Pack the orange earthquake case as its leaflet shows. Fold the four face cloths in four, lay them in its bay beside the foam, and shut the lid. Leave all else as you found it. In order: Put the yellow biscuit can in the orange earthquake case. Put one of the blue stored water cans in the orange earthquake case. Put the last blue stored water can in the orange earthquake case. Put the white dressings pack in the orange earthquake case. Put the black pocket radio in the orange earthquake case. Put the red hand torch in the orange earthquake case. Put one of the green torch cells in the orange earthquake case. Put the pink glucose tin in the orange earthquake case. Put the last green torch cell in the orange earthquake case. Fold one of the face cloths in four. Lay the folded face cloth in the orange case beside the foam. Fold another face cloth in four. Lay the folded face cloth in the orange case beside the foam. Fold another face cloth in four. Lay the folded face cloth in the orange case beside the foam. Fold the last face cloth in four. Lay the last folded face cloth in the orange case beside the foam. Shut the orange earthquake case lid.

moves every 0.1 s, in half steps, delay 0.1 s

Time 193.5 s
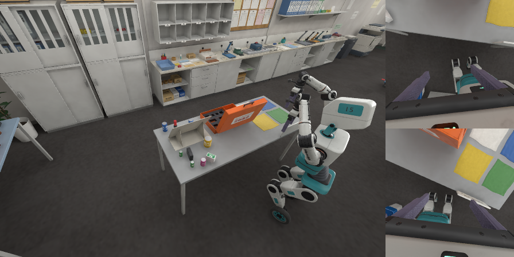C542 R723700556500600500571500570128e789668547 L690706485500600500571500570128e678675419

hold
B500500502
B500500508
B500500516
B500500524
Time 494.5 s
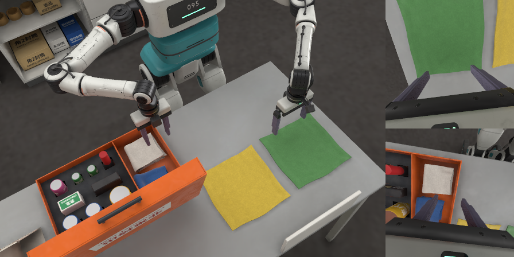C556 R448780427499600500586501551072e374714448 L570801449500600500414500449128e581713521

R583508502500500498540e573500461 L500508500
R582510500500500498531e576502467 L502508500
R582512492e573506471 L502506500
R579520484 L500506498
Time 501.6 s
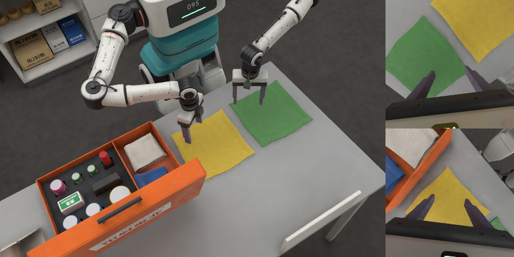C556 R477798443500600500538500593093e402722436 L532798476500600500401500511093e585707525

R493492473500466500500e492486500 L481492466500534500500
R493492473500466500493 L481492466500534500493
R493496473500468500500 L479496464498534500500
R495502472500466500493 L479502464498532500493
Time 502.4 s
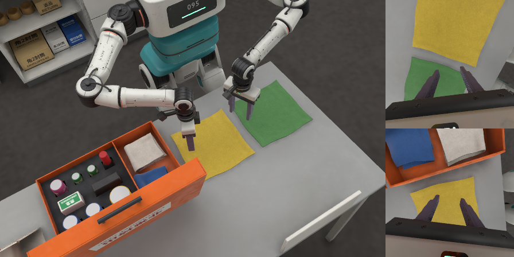C556 R474797432500600500487500599065e400720436 L523797461500600501419499559065e573709513

R498510476500466500500 L482510459500534500500
R498510474500466500493 L480510462500534498493
R498512476500468500500 L481510464498532499500
R498520482500474500497 L484520471498526500497e470512481
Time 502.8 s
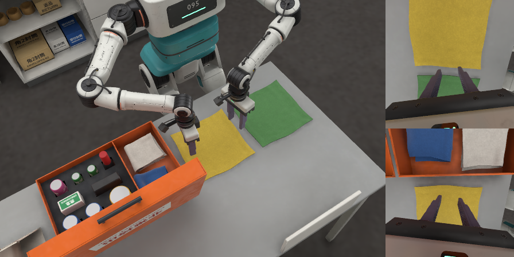C556 R473799426500600500461500592051e400720436 L519799452500600501437499578051e566712507

R497532488500484500500 L491532480498518500500e478516487
R499538494500492500500 L496538491e485518491
R501536498 L499538496e493520498
R500532500 L500532500
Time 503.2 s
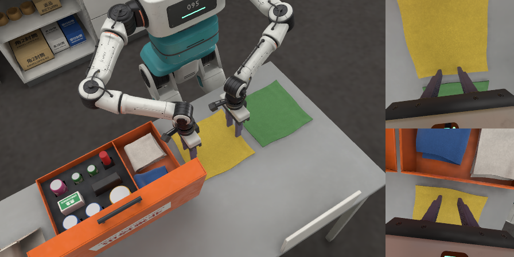C556 R473806423500600501449500586048e401722436 L517805448500600500449500586048e560716504

R500524500 L500524500
R500518500 L500518500500500500500
R500512500 L500512500
R500506500
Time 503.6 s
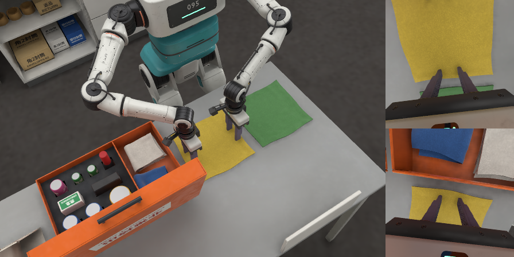C556 R473811423500600500449500586048e402725437 L516811448500600500449500586048e560719504

hold
hold
R500504500500500500493 L500506500500500500493
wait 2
R500506500500500500504 L500504500500500500504
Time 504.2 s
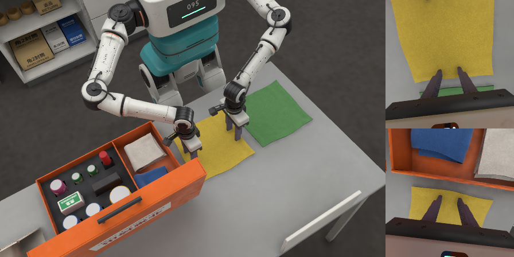C556 R473811423500600500449500586043e402725437 L516811448500600500449500586046e559720504

R500504500500500500493 L502504501500500500493
hold
hold
R500504500500500500504
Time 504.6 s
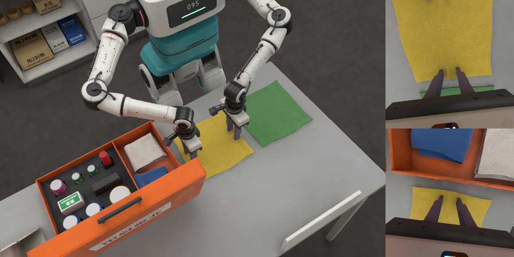C556 R473811423500600500449500586042e402725437 L516811448500600500449500586034e560719504

R500506500500500500504 L500506500502500500493
R498506500500500500504
L500504500500500500493
hold
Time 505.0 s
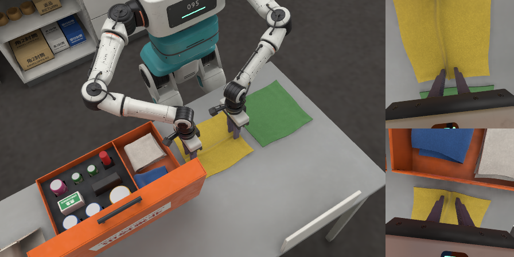C556 R473811423500600500449501586033e402725437 L516811447500600500449500586020e559720504

R498504500500500500493 L500506502500500500493
hold
R500506500500500502493 L500506502500498500494
hold
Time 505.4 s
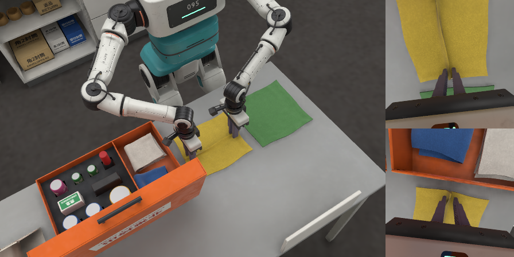C556 R473811423500600499449501586015e401725437 L516811447500600499449501586008e560720504

R498504500502500500494 L500506502502500500497
hold
R498506500500500500496
hold
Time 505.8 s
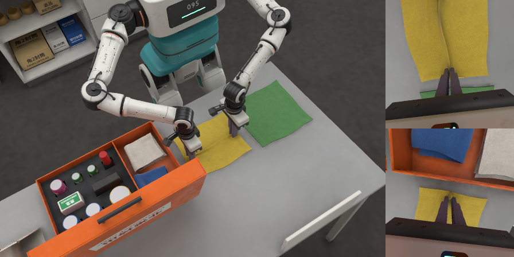C556 R473811423501600500449500586008e402725437 L516811447500600500449500586006e559720504

L502506501500500500497
L502506501500500500504
R498506500500500502497 L503506503502500500504
hold
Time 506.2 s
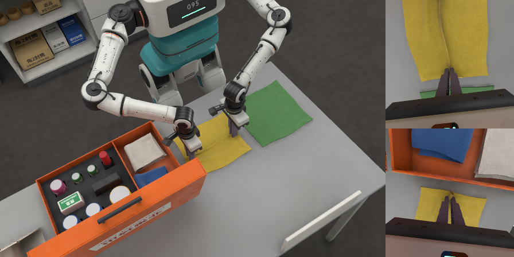C556 R473811423500600500449501586006e402725437 L516811447500600499449501586005e560720504

hold
hold
R498506500500500500497
R498506500500500500504
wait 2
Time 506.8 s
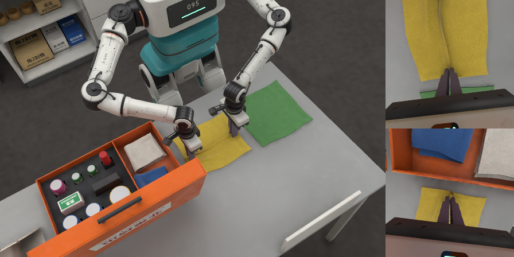C556 R473811423500600499449501586005e402725437 L516811447500600500449500586005e559720504

R498496499 L502494501
R500482498 L501480504
R500468498 L500466502
R501454496 L502454500
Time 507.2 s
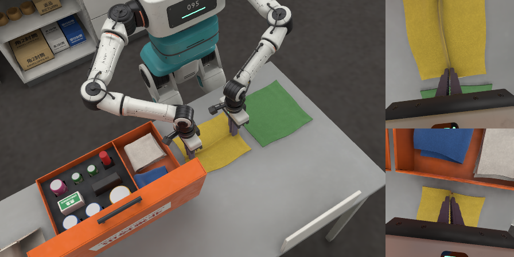C556 R473809423500600500449500586005e401724436 L516808448500600500449500586005e560719504

R501448496 L502450500
R501450496 L502450500e507466502
R501452496e501476498 L501450498
R501450496e503474497 L501450498
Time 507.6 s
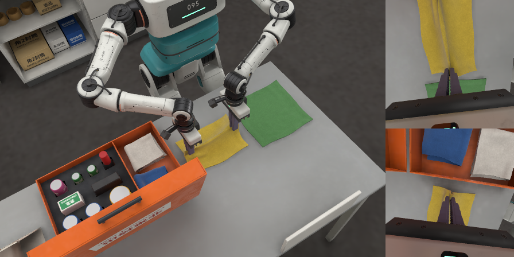C556 R474798422500600500449501586005e400720436 L517797447500600500449500586005e561713505

R501450496e500474498 L503452497500500500500
R503452495 L503454497
R503456495 L505454495
R503462495 L503460495
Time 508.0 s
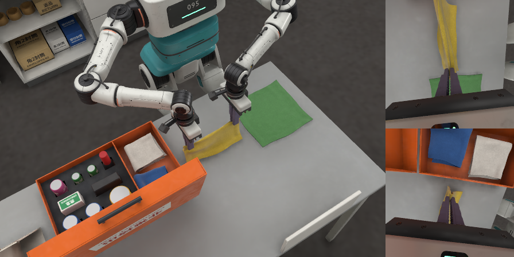C556 R474787421500600500449501586005e400715436 L517787446500600500449500586005e562707505

R501468496 L503468495
R501476498 L501476498
R501488498 L502488500
hold
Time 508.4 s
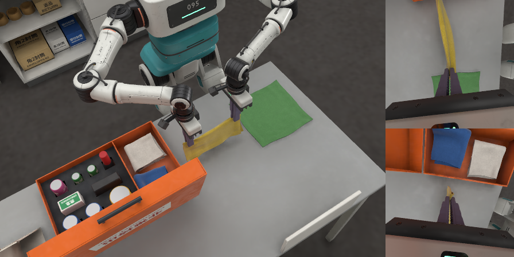C556 R475780420500600500449500586005e401712436 L517780446500600500449500586005e562703506

hold
R498500500
hold
hold
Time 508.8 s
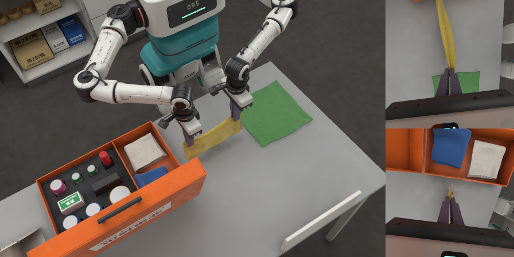C556 R475780420500600500449500586005e401712436 L518780446500600500449500586005e562703506

hold
hold
hold
hold
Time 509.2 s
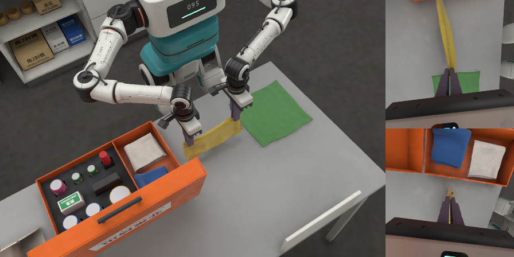C556 R475780420500600500449500586005e401712436 L518780446500600500449500586005e562703506

R500506500498500499500 L500506500497500497500
R500514500493500496500 L500512500493500496500
R498520500488500493500 L499518502488500493500
R495524505485500491500 L496524507485500491500
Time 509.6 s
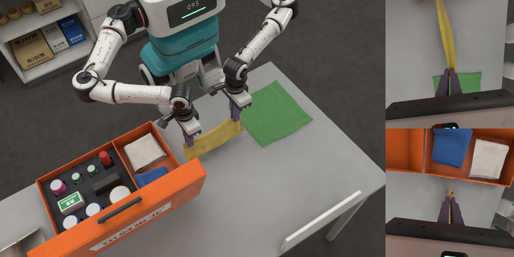C556 R475782420502600496449505586005e400712436 L518782446502600496449505586005e562703506

R489528515485500491500 L491528515485500491500
R485530524488500493500 L487530524488500493500e508494506
R484530527490500494500 L484530529490500494500
R482530527490500494504 L483528529490500494500
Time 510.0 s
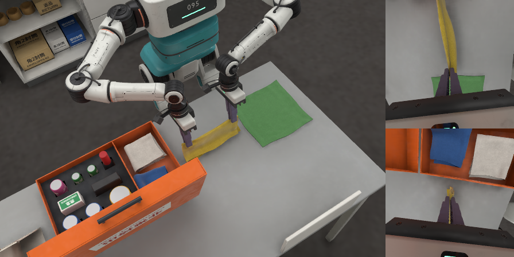C556 R472788424508599486450516585005e393715438 L515788450508599486450517585005e564703507

R482530527488500493500 L483530529490500494500
R481530530490500492500 L483530529490500492500
R483528529490500494500 L483530529490500492500
R483528529490500494500 L483528529490500494500
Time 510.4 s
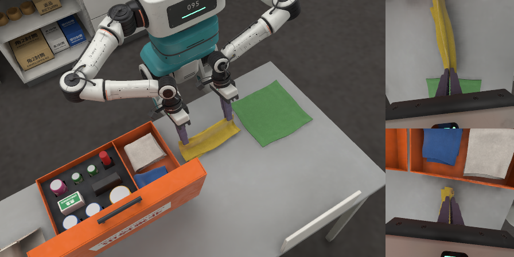C556 R468795430513597478451526583005e386718441 L511795456513597478451526583005e564704507

R481530530490500494500 L483530531492500494500
R481530530491500496500 L481530532492500494500
R481530530493500496500 L481528530493500496500
R483528529493500496500 L483528529493500496500e481510488
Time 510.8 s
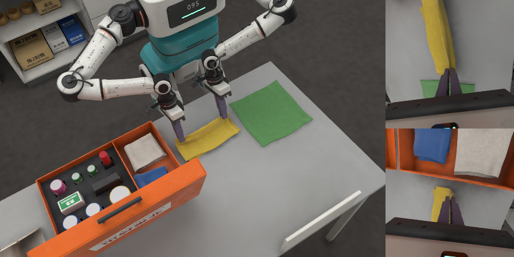C556 R465802437517594471452533581005e381722444 L507801463517594471452533581005e561706505

R484526527493500496500e486510510 L484526527493500496500
R485522524493500496500 L485524524493500496500
R488518519495500495500 L489520521495500495500
R489516515495500497500 L492514516495500497500
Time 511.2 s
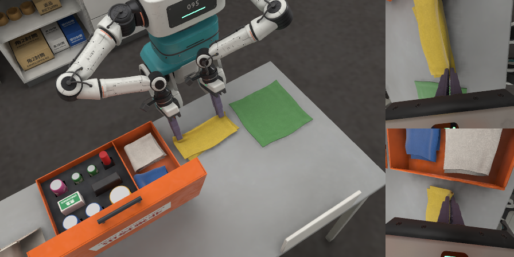C556 R461807443520592467453539579005e378724446 L504807468520592466453539579005e557709502

R494508508 L496506507
hold
hold
hold
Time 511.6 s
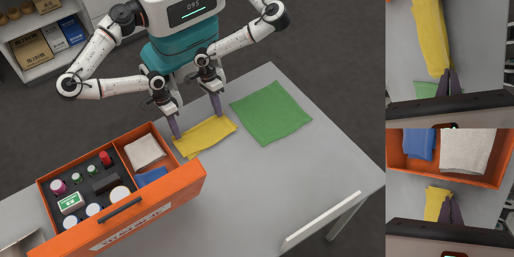C556 R460808444521591465453541578005e377726447 L503808470520591465453541579005e555710502

hold
R500500500500500500529 L500500502500500500529
hold
R498500500
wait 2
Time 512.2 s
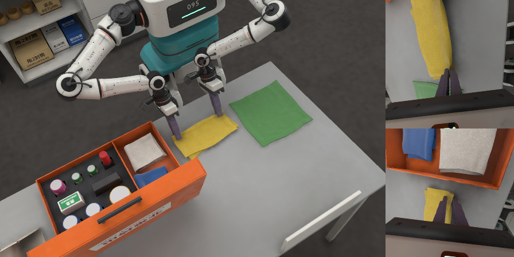C556 R460808444521591465453541579028e377726447 L503808470520591465453540579005e555710502

hold
hold
hold
R500500502 L499500502502500500500
R498498507505500503500 L495500505504500501500
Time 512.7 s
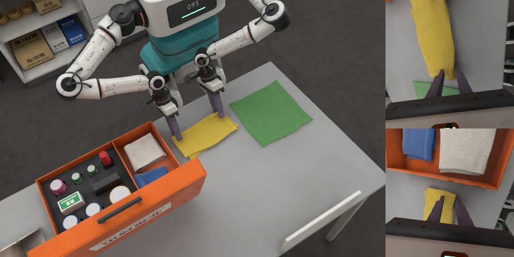C556 R460808445521591465453541578034e377726448 L503808470520591465453540579034e555710502

R494496510507500504500 L494498508507500504500
R493496512507500504500 L493496512507500504500
R491494515508500506500 L491494515507500504500
R489492515510500508500 L490492517510500506500
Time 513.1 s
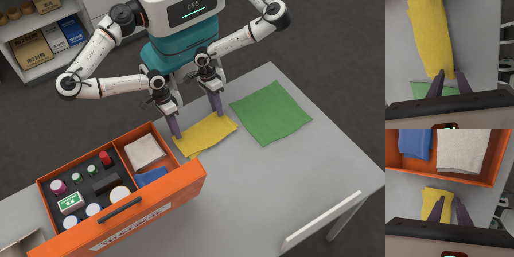C556 R459808447518594470452535580034e377725447 L502808472518594470453535581034e556710502

R491486515512500507500 L491486515513500509500
R493474512517500510500 L491472513517500510500
R494460510519500512500 L494458510519500512500
R499446502522500513500 L499448502522500513500
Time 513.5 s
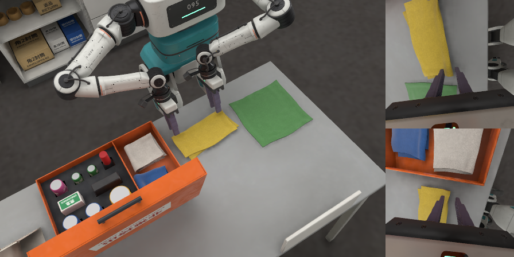C556 R457803450512597480450523584034e377722447 L500803475512597480451523584034e559709504

R502438493522500515500 L505440495524500513500
R510436483522500515500 L512434483524500515500
R512444481520500514500e532472480 L512444481520500514500
R508470490512500507500 L507470488
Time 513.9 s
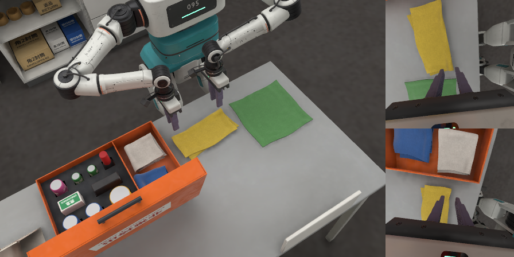C556 R458790448502600497449504586034e381717443 L501789473501600497449503586034e565704507

R501492498
hold
hold
R506502500500508500526 L513500503500500500514
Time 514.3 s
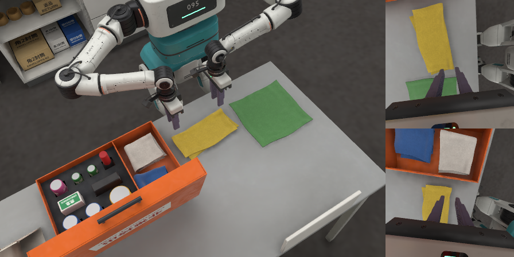C556 R459787447500600500449500586034e384714442 L502787472500600500449500586034e566703508

R513504501500518500500 L529500507
R519504503500526500500 L544500512e531492525
R521504503500532500500 L553498516e539490533
R523506502500536500500 L558498516e543492539
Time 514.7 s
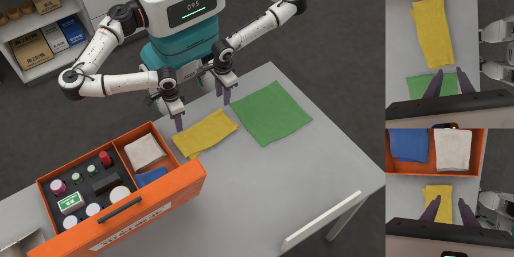C556 R462788447500600500462500593060e386715441 L509787474500600499449501586048e571703512

R523506502500536500500 L558498516
R523506502500534500500 L558498516
R525504502500534500500 L558498516
R524504504500534500500 L558500516
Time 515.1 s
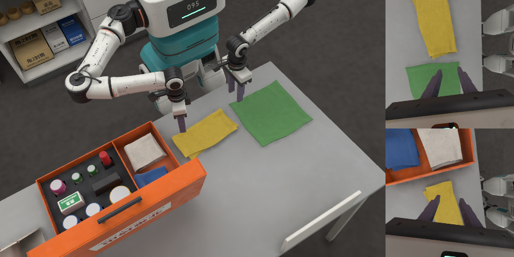C556 R467789448500600500489500599060e392716438 L522787478500600499449500586048e580702520

R524506504500534498500 L560500516
R523506502500536498500 L560498516
R523506502500536500500 L557498515
R523510502500534500500 L557498515
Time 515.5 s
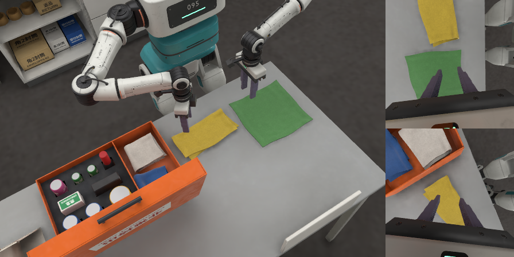C556 R472790448500600500516500599060e397717437 L535786481500600499449500586048e588702530

R525514502498534500500e527502493 L558498516e521494542
R526516504500534500500 L557500515
R526518504500534500500 L557502513
R526518504500534500500 L558504510
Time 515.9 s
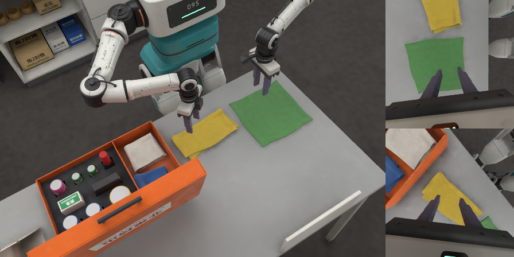C556 R478793449500600500541500591060e404719435 L547786484500600499449500586048e593702540

R525518502500534498500 L559508506
R525518502500536498500 L559510504
R526520504500536500500 L559510504
R528518503500534500500 L561510503
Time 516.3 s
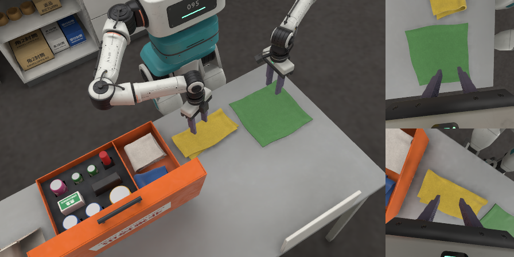C556 R483798450500600500564500577060e409722435 L560788485500600500449500586048e597704548

R525518502500534500500 L558510502
R521522503500530500500 L554510503e505502519
R517526502500524498500 L548508502e504500516
R511530501498514499500 L537506501e503502512
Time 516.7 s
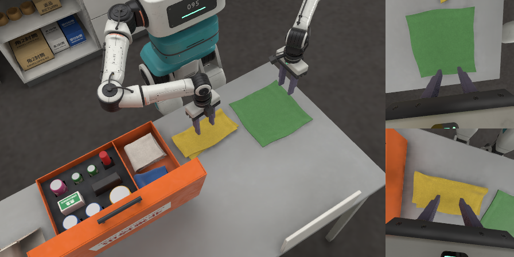C556 R489802450500600500581500559060e415725435 L573790486500600500449500586048e598705554

R504532501 L527504501e502504508
R500530500500500500500 L515504502e501502504
R500526500
R500520500 L500500500
